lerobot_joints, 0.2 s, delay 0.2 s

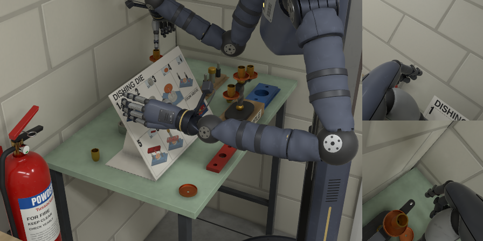R joints 15 12 19 102 -34 -113 70, 421 -489 220, 0 0 -100, -29 -96 0, 71, tips 16 -12 123, 15 105 124, 6 43 75, -10 41 66, -21 39 59. L joints -9 42 -23 113 19 7 82, 476 133 303, 36 -91 -18, -90 -29 -32, 96, tips 15 12 123, 21 -106 124, 4 -106 125, -13 -107 122, -28 -104 102. Torso joints 943. Base. Camera 447 1398 989, -4 -86 -51, -100 6 -2
{"right_j1.pos": 15.2, "right_j2.pos": 11.6, "right_j3.pos": 18.6, "right_j4.pos": 102.1, "right_j5.pos": -34.3, "right_j6.pos": -113.1, "right_j7.pos": 70.3, "right_grip.pos": 74, "right_thumb_x.pos": 15.5, "right_thumb_y.pos": -12.1, "right_thumb_z.pos": 123.1, "right_index_x.pos": 15.5, "right_index_y.pos": 105.5, "right_index_z.pos": 123.5, "right_middle_x.pos": 6.0, "right_middle_y.pos": 43.3, "right_middle_z.pos": 74.9, "right_ring_x.pos": -9.7, "right_ring_y.pos": 40.6, "right_ring_z.pos": 66.3, "right_little_x.pos": -21.5, "right_little_y.pos": 39.0, "right_little_z.pos": 59.3, "left_j1.pos": -9.2, "left_j2.pos": 41.5, "left_j3.pos": -22.6, "left_j4.pos": 113.4, "left_j5.pos": 19.2, "left_j6.pos": 6.9, "left_j7.pos": 82.4, "left_grip.pos": 100, "left_thumb_x.pos": 15.0, "left_thumb_y.pos": 12.0, "left_thumb_z.pos": 123.1, "left_index_x.pos": 21.1, "left_index_y.pos": -105.6, "left_index_z.pos": 124.2, "left_middle_x.pos": 4.0, "left_middle_y.pos": -106.2, "left_middle_z.pos": 125.3, "left_ring_x.pos": -12.6, "left_ring_y.pos": -106.9, "left_ring_z.pos": 121.5, "left_little_x.pos": -28.1, "left_little_y.pos": -104.4, "left_little_z.pos": 102.2, "t1.pos": 942.9, "forward.pos": 0.0, "left.pos": 0.0, "turn_left.pos": 0.0}

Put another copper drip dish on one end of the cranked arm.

{"right_j1.pos": 10.7, "right_j2.pos": 12.9, "right_j3.pos": 19.8, "right_j4.pos": 107.2, "right_j5.pos": -31.1, "right_j6.pos": -107.9, "right_j7.pos": 59.6, "right_grip.pos": 69, "right_thumb_x.pos": 15.4, "right_thumb_y.pos": -9.1, "right_thumb_z.pos": 124.1, "right_index_x.pos": 15.5, "right_index_y.pos": 102.5, "right_index_z.pos": 124.5, "right_middle_x.pos": 6.3, "right_middle_y.pos": 43.4, "right_middle_z.pos": 75.0, "right_ring_x.pos": -9.7, "right_ring_y.pos": 40.6, "right_ring_z.pos": 66.4, "right_little_x.pos": -21.3, "right_little_y.pos": 39.0, "right_little_z.pos": 59.4, "left_j1.pos": -9.2, "left_j2.pos": 41.5, "left_j3.pos": -22.7, "left_j4.pos": 113.2, "left_j5.pos": 19.2, "left_j6.pos": 7.1, "left_j7.pos": 82.4, "left_grip.pos": 100, "left_thumb_x.pos": 15.0, "left_thumb_y.pos": 12.0, "left_thumb_z.pos": 123.1, "left_index_x.pos": 21.1, "left_index_y.pos": -105.6, "left_index_z.pos": 124.2, "left_middle_x.pos": 4.0, "left_middle_y.pos": -106.2, "left_middle_z.pos": 125.3, "left_ring_x.pos": -12.6, "left_ring_y.pos": -106.9, "left_ring_z.pos": 121.5, "left_little_x.pos": -28.1, "left_little_y.pos": -104.4, "left_little_z.pos": 102.2, "t1.pos": 943.7, "forward.pos": 0.0, "left.pos": 0.0, "turn_left.pos": 0.0}
